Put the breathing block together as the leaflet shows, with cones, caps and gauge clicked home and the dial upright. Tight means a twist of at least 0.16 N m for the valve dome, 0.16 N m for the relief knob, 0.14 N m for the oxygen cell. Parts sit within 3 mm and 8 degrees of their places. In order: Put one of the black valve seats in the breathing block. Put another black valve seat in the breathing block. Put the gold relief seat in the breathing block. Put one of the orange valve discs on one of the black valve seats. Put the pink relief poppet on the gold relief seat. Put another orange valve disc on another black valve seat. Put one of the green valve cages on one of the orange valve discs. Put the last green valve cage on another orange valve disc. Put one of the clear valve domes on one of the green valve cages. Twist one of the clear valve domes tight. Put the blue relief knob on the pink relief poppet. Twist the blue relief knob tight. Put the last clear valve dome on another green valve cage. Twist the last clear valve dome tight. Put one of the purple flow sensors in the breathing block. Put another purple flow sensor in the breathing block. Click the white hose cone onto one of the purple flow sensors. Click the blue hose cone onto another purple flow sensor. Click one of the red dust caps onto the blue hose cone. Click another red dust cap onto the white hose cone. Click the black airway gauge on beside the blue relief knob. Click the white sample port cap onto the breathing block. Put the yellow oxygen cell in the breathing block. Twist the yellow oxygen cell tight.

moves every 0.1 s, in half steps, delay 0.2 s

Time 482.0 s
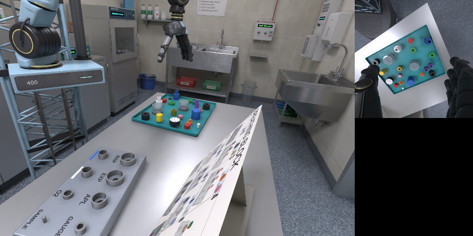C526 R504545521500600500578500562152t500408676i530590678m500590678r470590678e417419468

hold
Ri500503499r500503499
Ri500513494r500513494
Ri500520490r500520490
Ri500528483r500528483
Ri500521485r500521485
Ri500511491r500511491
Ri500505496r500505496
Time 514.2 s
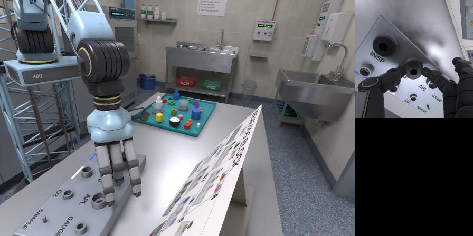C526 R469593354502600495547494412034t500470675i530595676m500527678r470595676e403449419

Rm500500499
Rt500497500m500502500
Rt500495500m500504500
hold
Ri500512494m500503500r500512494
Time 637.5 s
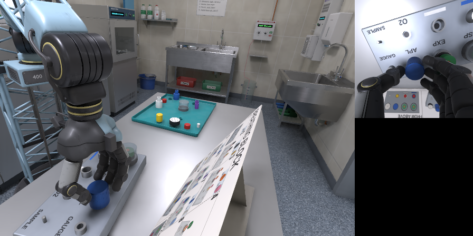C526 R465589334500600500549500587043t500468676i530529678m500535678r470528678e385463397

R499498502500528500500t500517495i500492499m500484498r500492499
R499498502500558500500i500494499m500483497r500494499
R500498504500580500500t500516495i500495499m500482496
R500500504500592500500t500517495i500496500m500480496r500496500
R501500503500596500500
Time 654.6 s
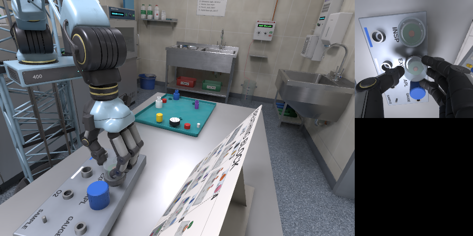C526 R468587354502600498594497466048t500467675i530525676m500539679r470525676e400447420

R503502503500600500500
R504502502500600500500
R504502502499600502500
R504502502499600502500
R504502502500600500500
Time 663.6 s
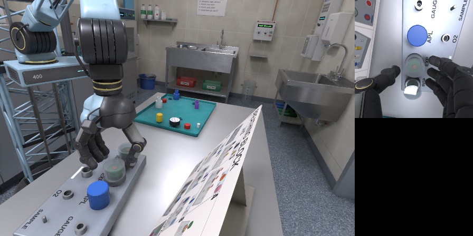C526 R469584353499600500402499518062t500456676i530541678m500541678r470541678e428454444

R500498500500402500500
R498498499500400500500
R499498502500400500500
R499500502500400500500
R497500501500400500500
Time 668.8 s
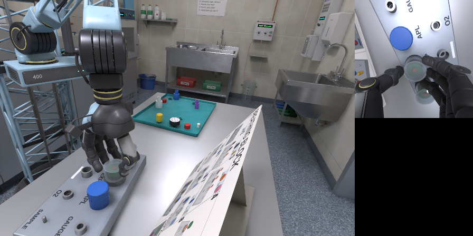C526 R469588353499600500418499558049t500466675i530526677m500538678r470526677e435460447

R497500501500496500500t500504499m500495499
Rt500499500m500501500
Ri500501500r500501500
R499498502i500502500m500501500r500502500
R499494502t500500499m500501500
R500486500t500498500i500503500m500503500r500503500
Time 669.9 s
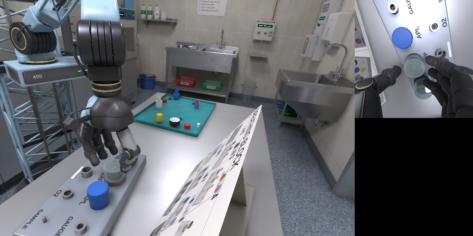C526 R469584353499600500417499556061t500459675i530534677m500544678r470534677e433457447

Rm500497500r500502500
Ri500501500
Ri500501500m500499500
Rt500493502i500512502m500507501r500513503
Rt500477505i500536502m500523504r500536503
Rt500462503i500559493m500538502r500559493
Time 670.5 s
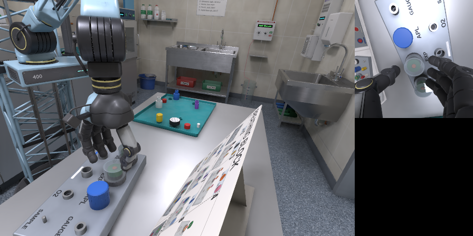C526 R469583353499600500417499556062t500456676i530541678m500542678r470541678e433457448

Rt500459498i500559484m500540498r500559484
Ri500540484r500540484
Rt500485495i500522487r500522487
Ri500513490r500514489
Ri500510492
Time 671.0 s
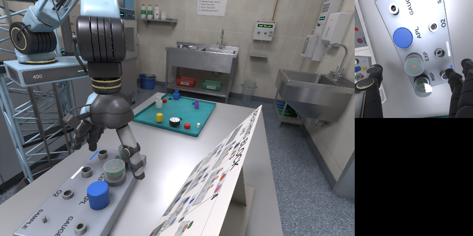C526 R469583353499600500417499556152t500411678i530613666m500588679r470614666e433457448

R500498500t500500499m500499499
R500492500t500504500m500496500
R502484505t500507500m500493500r500501499
R509480521500490500500t500509500m500491500
R517482542500474500500t500510499m500490499
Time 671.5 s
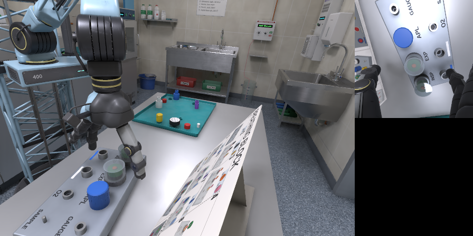C526 R469582353499600500417499556152t500411676i530625657m500587679r470624657e433456448

R533490572500454500500t500509499m500490499
R543498598501440503500t500508500m500490500
R555500616501430503500t500506500m500490500
R557500623501426503500t500506500m500489500
R555500623499426502500t500507500m500489500
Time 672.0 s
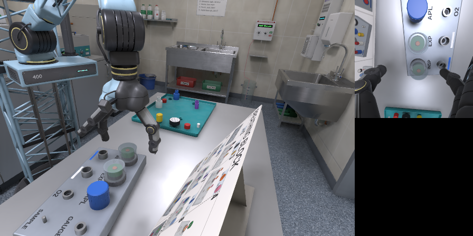C526 R476579370499600500403498524123t500425676i530625657m500571678r470624657e431450456

R555498623499426502500t500508500m500489500
R554498624501424503500t500508500m500489500
R555500623501424503500t500508500m500489500
R555500623499426502500t500509500m500488500
R555500623499426502500t500509500m500488500
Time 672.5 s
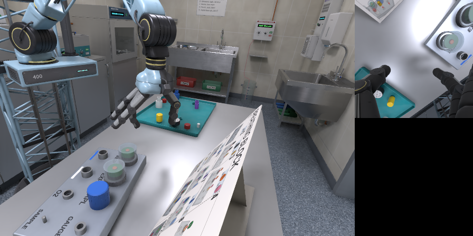C526 R491579402497600499410497456096t500434676i530625657m500554678r470624657e428442470

R556498625499426502500t500509500m500488500
R555498623499426502500t500509500m500489500
R554500624500426500500t500509500m500489500
R555500623500426500500t500510500m500489500
R555500623500426500500t500511500m500495500
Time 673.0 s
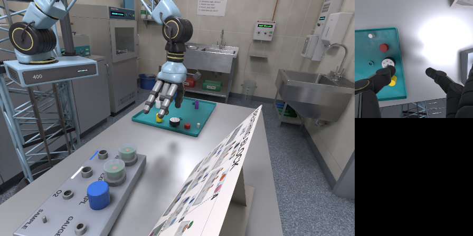C526 R504578431497600496452495413069t500445676i530625657m500538678r470624657e427438482

R555500623498426499500t500511500m500495500
R552500624498424499500t500512500
R552500624498424499500t500512500
R553500622498426499500t500502499m500498499
R555500623501426498500t500504499i500499501m500493498r500498502
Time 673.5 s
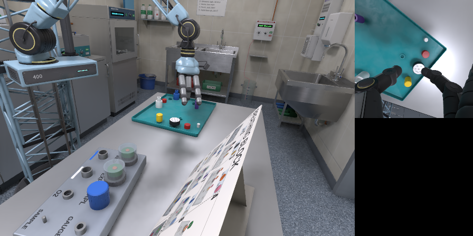C526 R519579467501600493525493403042t500462676i530625657m500527678r470624657e428438491

R555498623501426498500i500499500m500501500r500501500
R553500617499426497500t500505500m500502501
R550512610501432498500t500505500i500501499
R543526598501442498500t500501500m500501500
R530552564501460498500t500504499i500503497m500492498r500499501
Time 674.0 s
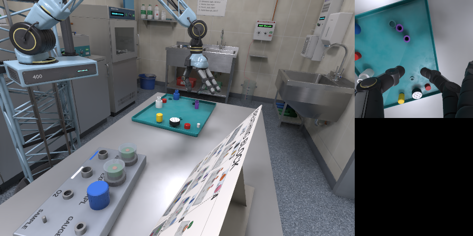C526 R533579498506600494580492440035t500468676i530620661m500526678r470625657e433443498

R517568537501478498500t500502500i500504496m500501500r500501499
R505562513503492499500i500504496m500502500r500501499
R502540501503498499500i500503497m500504501r500501499
R499516497i500503497
hold
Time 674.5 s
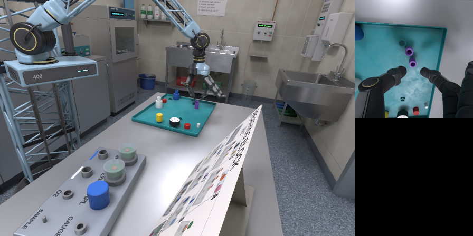C526 R539591511507600496593492463031t500471675i530621661m500525678r470624658e441453501

Ri500503497
R498500499r500502498
Ri500503497
R499508497i500506494
R499514497
R499526497
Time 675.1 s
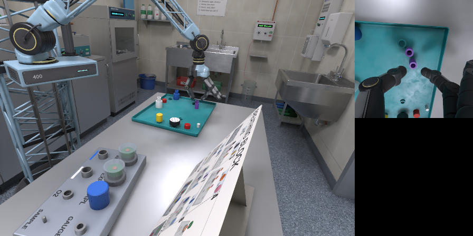C526 R538593511508600497593492463032t500471676i530618663m500526678r470623659e442454500

R500532500t500501500m500498500r500502498
R500532500t500505500m500495500
R500526500t500508500m500492500
R498516499t500510500m500490500
R498508499t500504500m500495500
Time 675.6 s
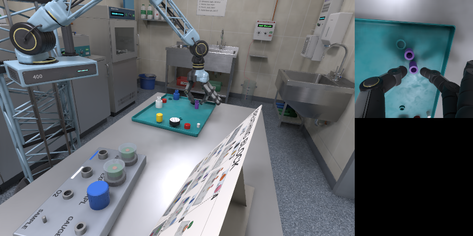C526 R539601511507600497593492463027t500474676i530619662m500524678r470622659e444457500

Rt500499500m500498499
R501504498t500503498i500504496m500492496r500501499
Rt500508497i500501500m500485494r500497502
Rt500511496i500496503m500483494r500493505
Ri500494505m500484494r500492506
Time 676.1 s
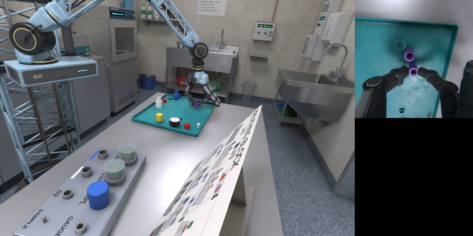C526 R538602511508600497593492463018t500477676i530619662m500519678r470622660e445458500

Rt500511496i500492506r500495504
R500498500i500492505r500498501
R500488500i500494504
R498474499i500494503
R496446494i500493504r500502498
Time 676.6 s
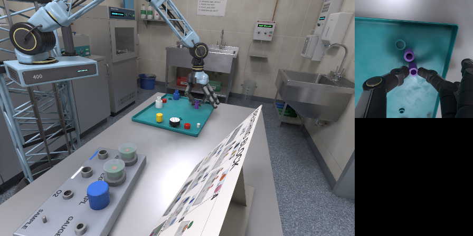C526 R538602510508600497593492463016t500478675i530610669m500518677r470608670e445458500

R489422485500498500500
R473418461498492499500i500494503
R457430437499484497500
R442458415499478497500
R433482401499476497500i500496502
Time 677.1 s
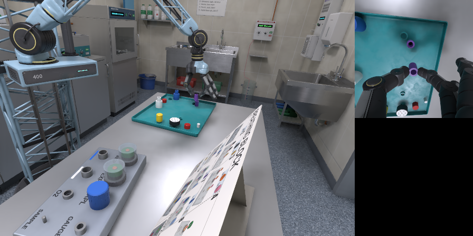C526 R535587505509600497594491467016t500478675i530600674m500518677r470602674e438449498

R429498395499474497500
R429500395499474497500
R428500392499474497500
R429500395501476498500
R431500395501476498500
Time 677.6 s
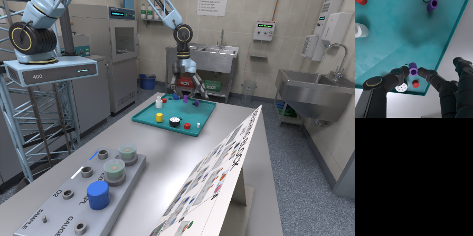C526 R520583482513599498598487486016t500478675i530596676m500518677r470602674e425436481

R432500398501476498500
R432500398501474498500e455480453
R431500395502474496500e461480473
R432500398500476496500e465484479
R432500398499476497500e469488476
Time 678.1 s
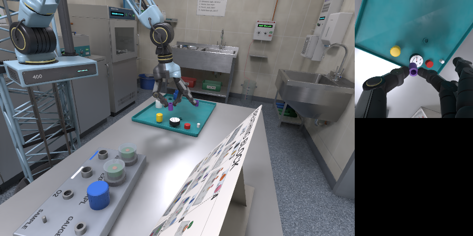C526 R500583452516599502598484511016t500478675i530596676m500518677r470602674e412430464

R432500398501476498500e473492476
R436498400501476498500e478494476
R434500399501476498500e482498475
R434500399501474498500e479502467
R434500399502474496500e471504451
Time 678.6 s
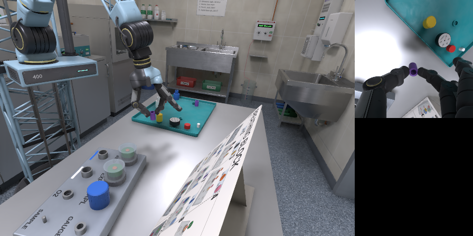C526 R485583429518598506594481530016t500478675i530596676m500518677r470602674e404427457

R432500398502474496500e463506437
R432500398502476496500
R433502396501476498500
R433500396501476498500
R433500401501476498500
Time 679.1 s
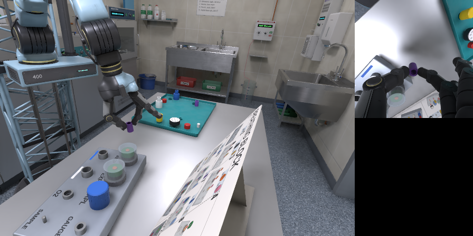C526 R466583400519597513583477552016t500478675i530596676m500518677r470602674e396428443

R443502413500478500500
R459510437499484502500
R476518464499492502500
R491518485e505512487
R497514497500500500500e507508494
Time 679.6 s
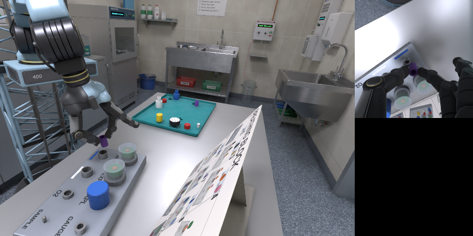C526 R453584379517597517572476565016t500478675i530596676m500518677r470602674e387433428

Re504504500
R500502500
hold
hold
R500508500
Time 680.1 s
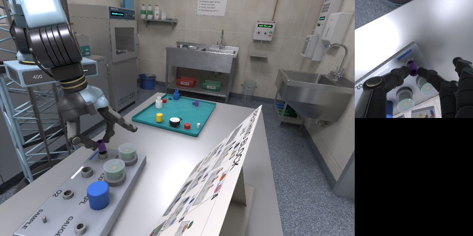C526 R452586377517597517571476566016t500478675i530596676m500518677r470602674e388435426

R500516500
R498514499500498500500
R497506497
R500502500493500506500
R505502504486500514500
R509504510484500517500
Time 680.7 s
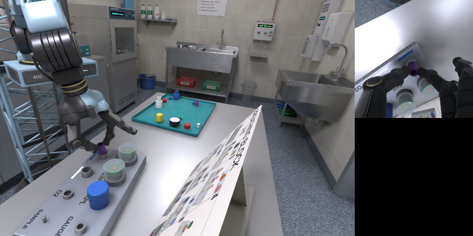C526 R451589377517597517571476567016t500478675i530596676m500518677r470602674e388436425

R508504508484500517500
R505502504
hold
hold
hold
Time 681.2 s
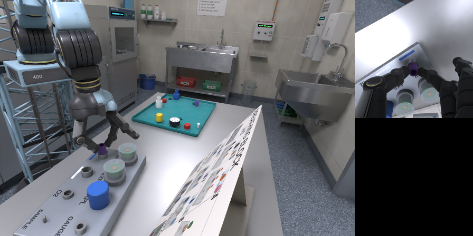C526 R453590378505600506572492568016t500478675i530596676m500518677r470602674e398435434

R500500500
hold
R498504499
R500510500
R500514500
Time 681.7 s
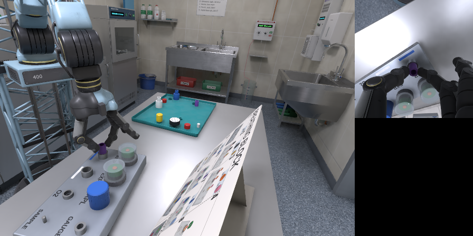C526 R452590378505600506573492568016t500478675i530596676m500518677r470602674e398435434

R500514500
R500512500t500506498m500492497r500503498
Rt500501500m500499500r500501500
R500504500t500499500m500501500
Rt500499500
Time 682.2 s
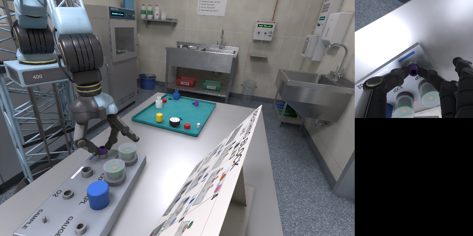C526 R452593378505600506573492568016t500478675i530596676m500518677r470601674e399436432

Rt500499500
Rt500498500i500502499m500501500
Rt500495500i500505497m500505500r500504498
Rt500495500m500506500
Rt500497500i500510494m500504500r500508495
R500494500t500499500i500515491r500512491
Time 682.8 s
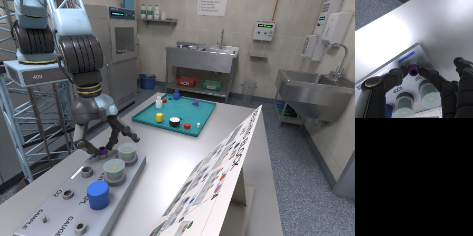C526 R452593378505600506573492568025t500474676i530598675m500522678r470605672e399436432

R500482500500502500500i500516490r500510493
R504464506t500499500i500513491m500501500r500513490
R510444517500504500500i500511492
R524446540500508500500i500508494r500509492e500468552
R542466570500512500500i500505496m500501500
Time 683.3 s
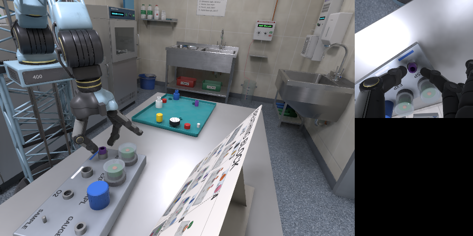C526 R453590378505600506573492568030t500472676i530616664m500525678r470615666e398435434

R557488593499516502500r500504496
R565498605499518502500
R569498611500518500500
R570500614501518498500
R570500614501520498500
